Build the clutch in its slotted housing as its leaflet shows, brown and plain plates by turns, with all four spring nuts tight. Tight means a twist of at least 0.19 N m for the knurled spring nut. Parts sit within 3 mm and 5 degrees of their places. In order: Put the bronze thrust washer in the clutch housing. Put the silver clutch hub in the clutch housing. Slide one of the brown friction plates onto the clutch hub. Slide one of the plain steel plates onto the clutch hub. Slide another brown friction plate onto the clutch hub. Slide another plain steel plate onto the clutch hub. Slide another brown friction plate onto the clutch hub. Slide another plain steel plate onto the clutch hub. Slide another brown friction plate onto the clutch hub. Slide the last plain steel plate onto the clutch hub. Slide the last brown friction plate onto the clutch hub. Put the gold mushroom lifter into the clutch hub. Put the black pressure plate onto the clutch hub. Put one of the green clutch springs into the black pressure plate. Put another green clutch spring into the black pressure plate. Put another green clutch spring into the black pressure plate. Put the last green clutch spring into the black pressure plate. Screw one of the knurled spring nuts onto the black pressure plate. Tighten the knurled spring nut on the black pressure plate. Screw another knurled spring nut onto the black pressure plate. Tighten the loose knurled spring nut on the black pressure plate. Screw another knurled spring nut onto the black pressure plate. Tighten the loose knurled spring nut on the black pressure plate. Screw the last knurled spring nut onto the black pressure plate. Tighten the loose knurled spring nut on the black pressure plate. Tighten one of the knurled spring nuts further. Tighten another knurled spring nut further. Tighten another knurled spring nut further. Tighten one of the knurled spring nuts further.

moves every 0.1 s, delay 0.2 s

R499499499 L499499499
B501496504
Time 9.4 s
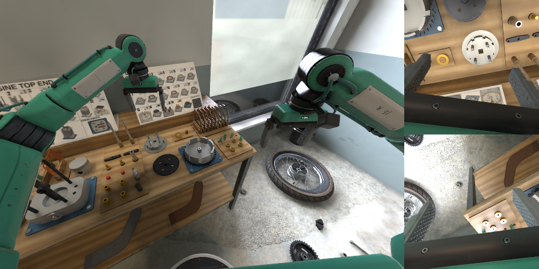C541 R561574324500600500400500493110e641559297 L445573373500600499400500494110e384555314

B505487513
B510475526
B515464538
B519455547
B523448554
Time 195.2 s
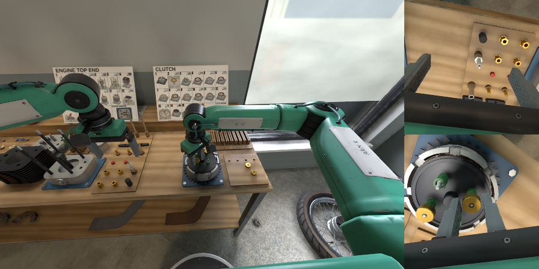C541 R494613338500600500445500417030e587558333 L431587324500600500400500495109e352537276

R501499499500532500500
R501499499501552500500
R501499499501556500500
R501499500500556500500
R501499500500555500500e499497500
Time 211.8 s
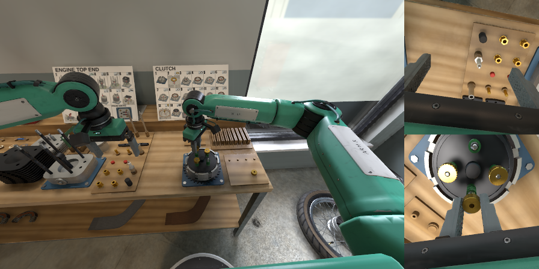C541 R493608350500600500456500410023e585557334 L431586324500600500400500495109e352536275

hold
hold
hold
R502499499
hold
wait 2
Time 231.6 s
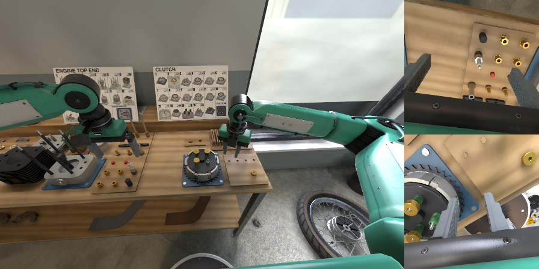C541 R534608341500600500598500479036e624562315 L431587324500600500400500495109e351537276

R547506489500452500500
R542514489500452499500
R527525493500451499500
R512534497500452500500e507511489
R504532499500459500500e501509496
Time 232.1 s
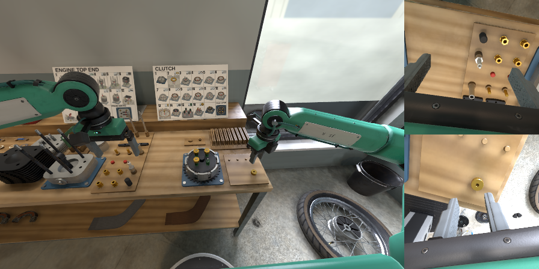C540 R556613337500600500576500565036e641563297 L431586324500600500400500495109e351536276

R501524499500469500500e500507499
R500513499500483500500
hold
hold
hold
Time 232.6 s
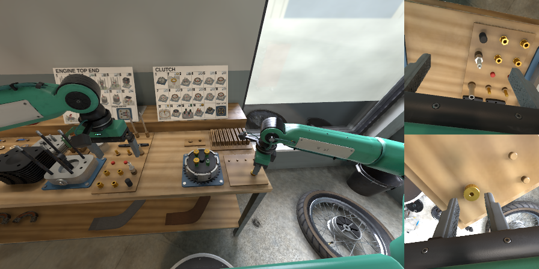C541 R558625336500600500538500593036e642568296 L431587324500600500400500495109e351537276

hold
hold
R499499499
hold
R499499499
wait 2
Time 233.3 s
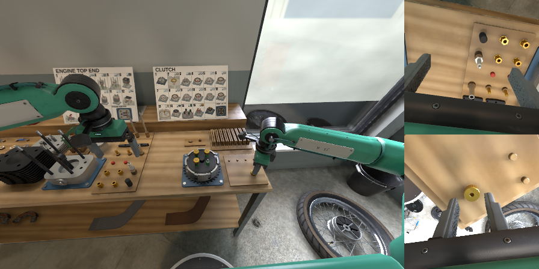C541 R557625336500600500538500592036e642568296 L431587324500600500400500495109e351537276

hold
R500505499e499498501 Le500495502
R500511499
R501516499
R501518499
R500512499
R500506499
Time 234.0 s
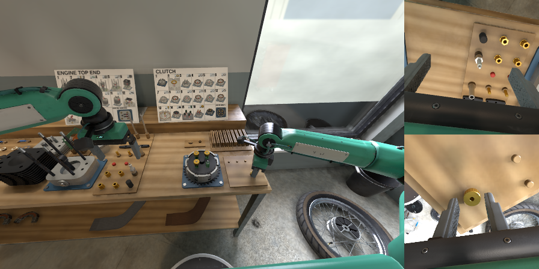C541 R557633336500600500538500592036e641571296 L431590324500600500400500495109e351538276

hold
hold
R500499499500500500474
hold
hold
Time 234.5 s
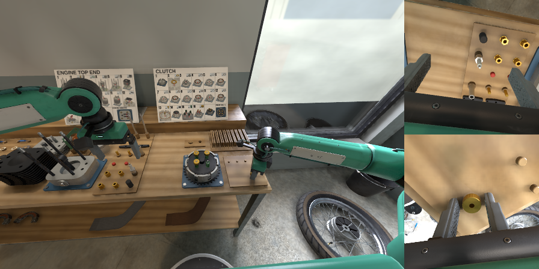C541 R557635336500600500538500593034e641572296 L431589324500600500400500495109e351538276

hold
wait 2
R500492499
R500484499500498500500
R500473499500487500500
R499465499500474500500
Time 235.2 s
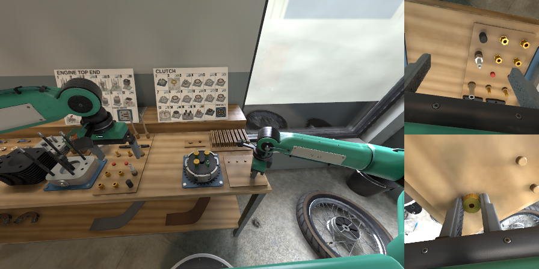C541 R557633336500600500538500593023e641571295 L431589324500600500400500495109e351538276

R496462499500462500500
R491463500500454500500e494484510
R482469501500451500500e488486517
R473476501500450500500e480491524
R467486501500449500500e474497528
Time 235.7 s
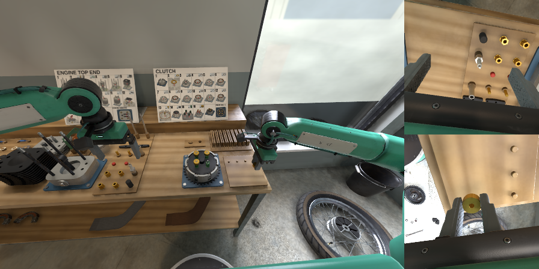C540 R554615337500600500475500597023e639563300 L431589324500600500400500495109e351537276

R464493501500449500500e471500529
R462497501500450500500e469501529
R462498501500450500500e469501527
R462499501500450500500e466500526
R462499501501450500500e466500524
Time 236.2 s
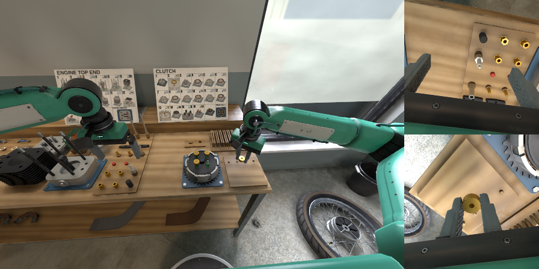C541 R536610338500600500406500535023e624562315 L431589324500600500400500495109e351537276

R462499501500450501500e465499522
R462499502500450501500
R464500501500449500500
R467501501500451500500
R476501500500458501500
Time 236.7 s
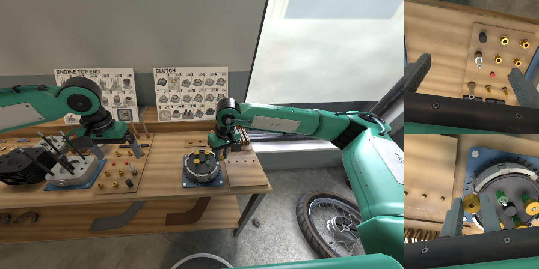C541 R515609339500600500417500444023e605561326 L431589324500600500400500495109e351537276

R486502499501468501500
R495501499501482500500
hold
hold
hold
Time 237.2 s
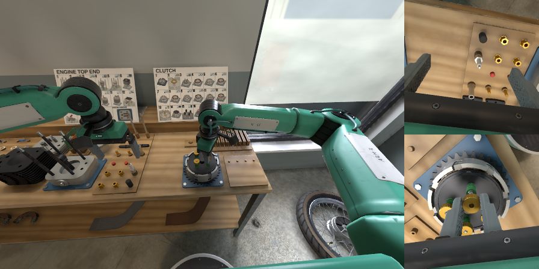C541 R505610339500600500462500407023e598562330 L431589324500600500400500495109e351537276

hold
hold
R502500499
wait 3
R501499499500495500500
R501501499500491500500
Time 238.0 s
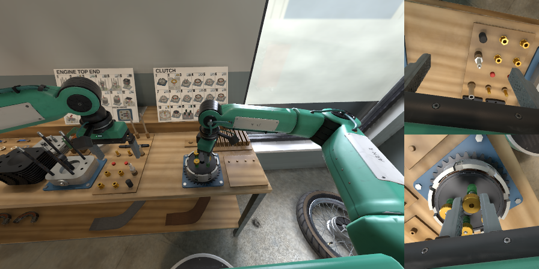C541 R506611339500600500462500407023e598562329 L431589324500600500400500495109e351537276

R501506499500491500500
R501510499500492500500
R501509499
R501507499
hold
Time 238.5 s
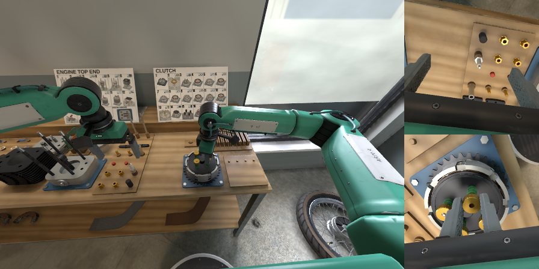C541 R506614339501600500475500403023e599564329 L431589324500600500400500495109e351537276

hold
R501500500501523500500
R501500500501546500500
R501500500501554500500
R501500500501556500500
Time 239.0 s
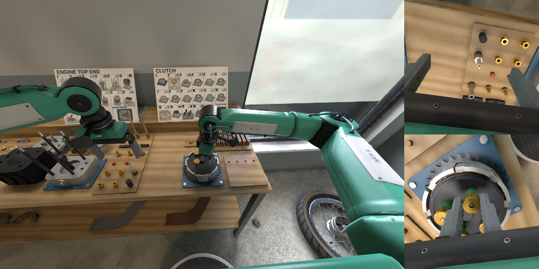C541 R506615339500600500453500412023e599565329 L431589324500600500400500495109e351537276

R502500500501556500500e499499500
R502500500501556500500
R502500500501556500500
R502500500501556500500
R502500500501555500500
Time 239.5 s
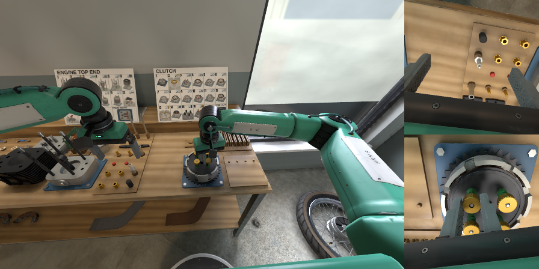C541 R506616339500600500400500496023e599566329 L431589324500600500400500495109e352538276

R502500500501555500500
R502500500501556500500
R502500500501556500500
R502500500501556500500
R502500499501556500500
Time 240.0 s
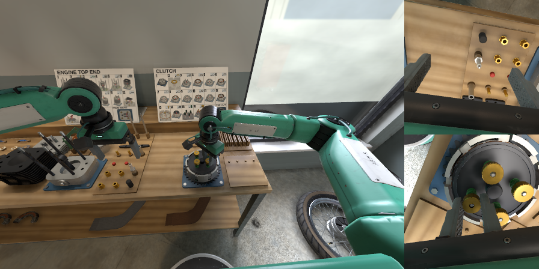C541 R506616339500600500446500584023e599569329 L431589324500600500400500495109e352538276

R502500499501556500500
R502500499501555500500e500501500
R502500499500555499500
R502500499500556499500
R502500499501556499500
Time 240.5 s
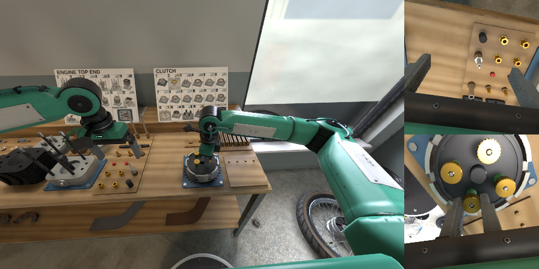C541 R506616339500600500546500589023e598570329 L431589324500600500400500495109e352537276

R502500499501556500500
R502500499501555500500
R502500499500555499500
R502500499500555499500
R502500499501555500500
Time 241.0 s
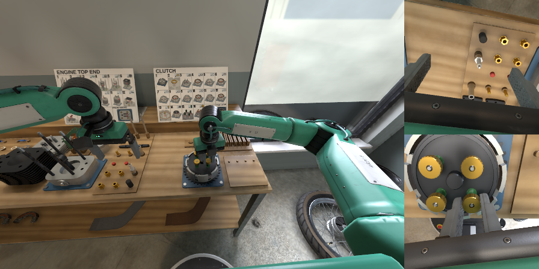C541 R506616339500600500600500504023e598573329 L431589324500600500400500495109e352537276

R502500499501555500500
R502500499500556499500
R502500499500556500500e498503500
R501500499500551500500
R501500499500532500500
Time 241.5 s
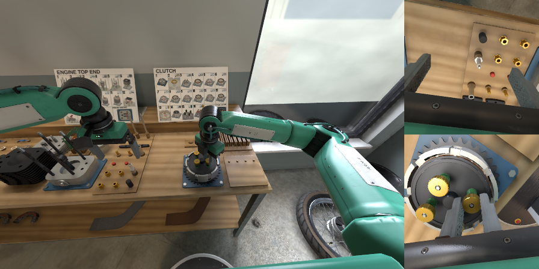C541 R506616339500600500553500415023e598575328 L431589324500600500400500495109e352537276

hold
hold
hold
R501501499500500500515
R501501499500500500506
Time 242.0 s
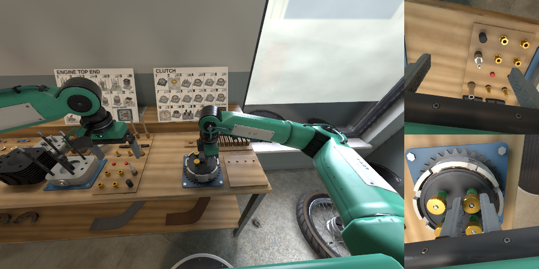C541 R506616339500600500518500402023e597576328 L431589324500600500400500495109e351537276

R501500499
hold
R501498499500488500500
R501499499500465500500
R501499499500450500500
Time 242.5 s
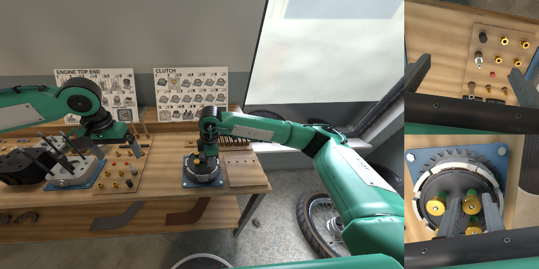C541 R506616339500600500531500405029e598576328 L431589324500600500400500495109e351537276

R500499499500445500500
R500499499500445500500
R501499499500445500500
R501499499500445500500
R501499499500445500500
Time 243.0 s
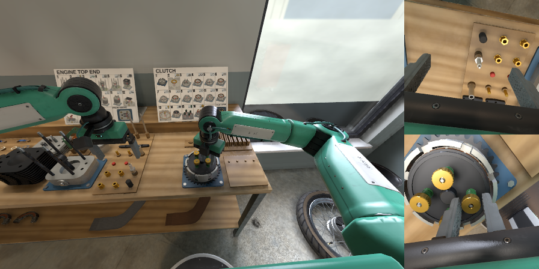C541 R506616339501600500595500468029e598573329 L431589324500600500400500495109e351537276

R501499500500445500500
R501499500499445500500e500492501
R500499499499445500500
R500499499500444500500
R501499499500444500500
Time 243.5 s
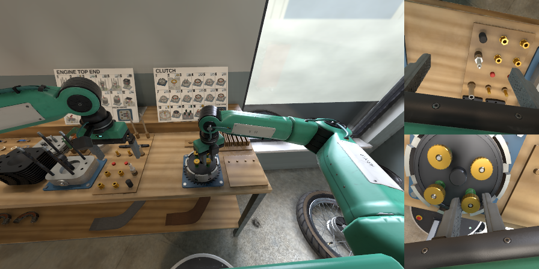C541 R506616339501600500575499566029e598570329 L431589324500600500400500495109e351537276

R501499499500445500500
R501499499499445500500
R501499499499445500500
R500499499500445500500
R500499499500445500500
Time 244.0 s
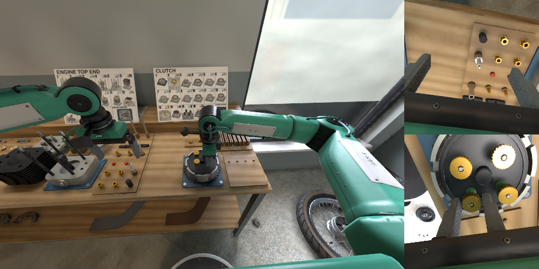C541 R506615339501600500470500595029e598568329 L431589324500600500400500495109e351537276

R501499499499445500500
R501499500499445500500
R501499500500445500500
R501499499500445500500
R501499498499444500500e501496500
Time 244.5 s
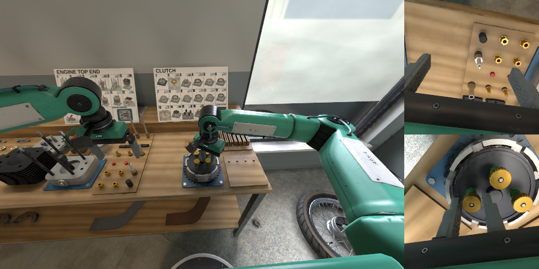C541 R506615339501600501405500532029e598567329 L431589324500600500400500495109e351537276

R501499499499444500500
R501499499500445500500
R500500499500445500500
R500499499500445500500
R501499499500445500500
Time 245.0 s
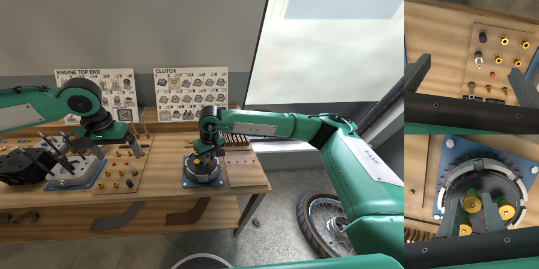C541 R506616339500600500425500433029e599566329 L431589324500600500400500495109e351537276

R501499499500470500480
R501499499500514500500
R501499500500545500500
R501499500501555500500e500500500
R501499500501556500500
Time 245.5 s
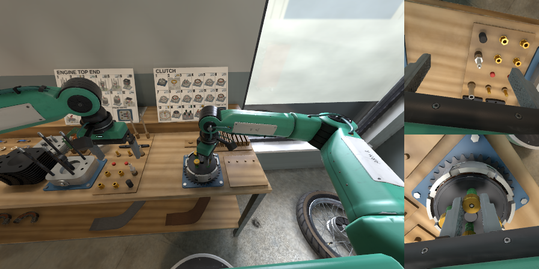C541 R506616339500600500437500423023e599566329 L431589324500600500400500495109e351537276

R501499500501556500500
R501499500501555500500
R501499500501555500500
R501499500501556500500
R501499500501556500500e501501500
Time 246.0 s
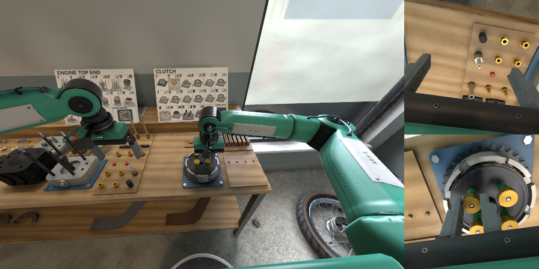C541 R506616339500600500401500516023e598568329 L431590324500600500400500495109e351538276

R502499500501555500500
R502499500501555500500
R502499500501556500500
R502499500501556500500
R502499500501555500500
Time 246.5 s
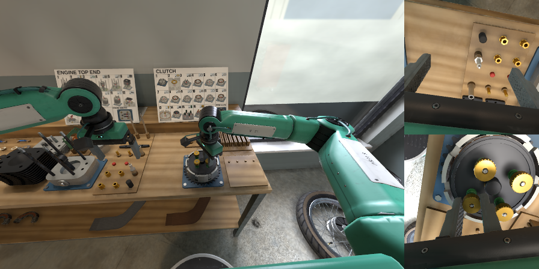C541 R506616339500600500465500594023e598569329 L431590324500600500400500495109e352538276

R502499499501555500500
R502499499501555500500e500501500
R502499499501555499500
R502499499501556499500
R502499499501556500500
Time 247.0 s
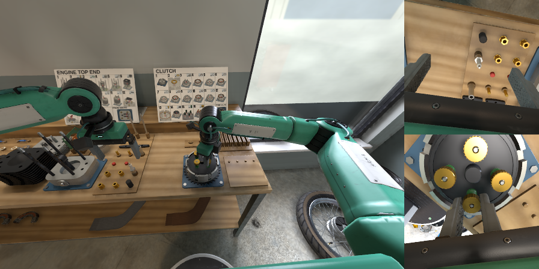C541 R506616339500600500563500577023e598570329 L431589324500600500400500495109e352537276

R502499499501555500500
R502499499500555499500
R502499499500555499500
R501499499501555499500
R501499499501555499500
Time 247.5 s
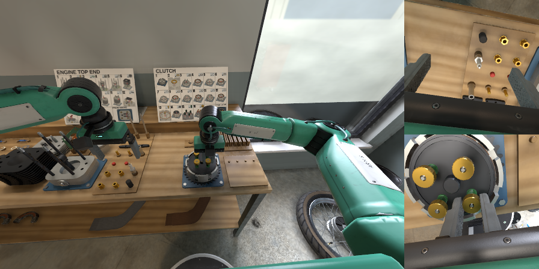C541 R506616339500600500599500483023e598573329 L431589324500600500400500495109e352537276

R501499499500555500500
R501499499500556500500e499503500
R501499499500556500500
R501499499500543500500
R501499499500520500500
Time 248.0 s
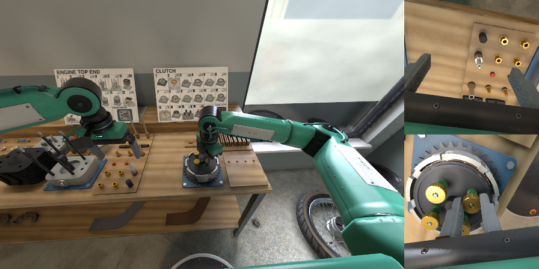C541 R506616339500600500535500406023e598575328 L431589324500600500400500495109e351537276

hold
hold
R501499499500500500514
R501499499500500500507
hold
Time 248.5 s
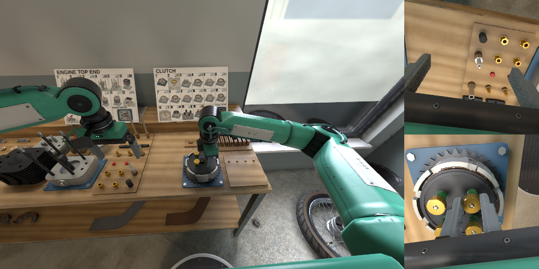C541 R506616339500600500517500402029e597575328 L431589324500600500400500495109e351537276

hold
R501500499500496500500
R500500499500477500500
R500499499500456500500
R501499499500447500500
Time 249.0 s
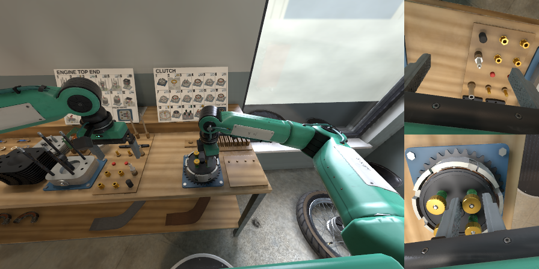C541 R506616339501600500540500409030e597575328 L431589324500600500400500495109e351537276

R501499499500445500500
R501499499500445500500
R501499499500445500500
R501499499500445500500
R501499499500444500500
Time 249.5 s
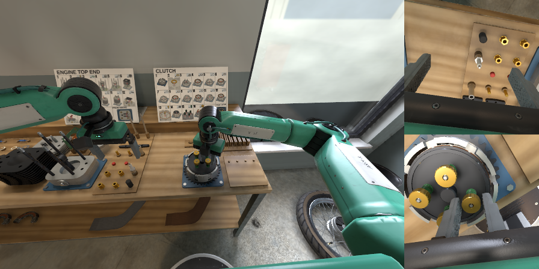C541 R506616339501600500598499478030e598573329 L431589324500600500400500495109e351537276

R500499499499444500500
R500499499499445500500e500492501
R501499499500445500500
R501499500500445500500
R501500499499445500500
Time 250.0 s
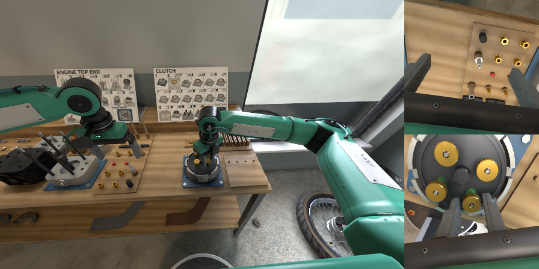C541 R506616339501600501559499581030e598569329 L431589324500600500400500495109e351537276

R501499499499445500500
R501499499500445500500
R501499499500445500500
R501499499499445500500
R501499500499445500500
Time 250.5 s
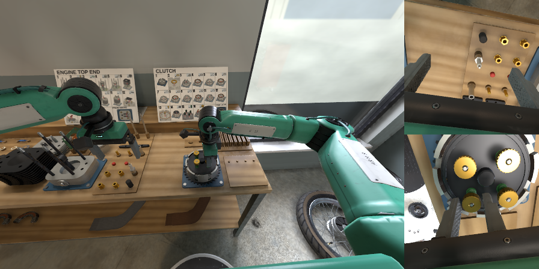C541 R506616339501600501470500595030e598568329 L431589324500600500400500495109e351537276

R500499500500445500500
R500499499500445500500
R501499499499444500500
R501499499499444500500
R501500499500445500500
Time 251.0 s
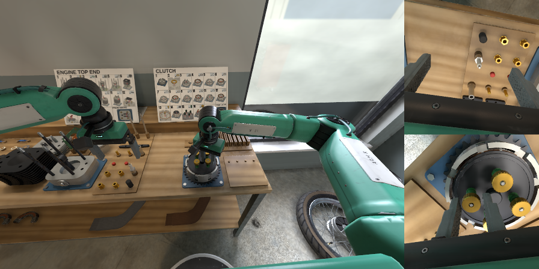C541 R506616339501600500402501521030e598567329 L431589324500600500400500495109e351537276

R501500499500445500500
R501499499500445500500
R501499499500445500500e501495500
R501499499499445500500
R500499499500452500480
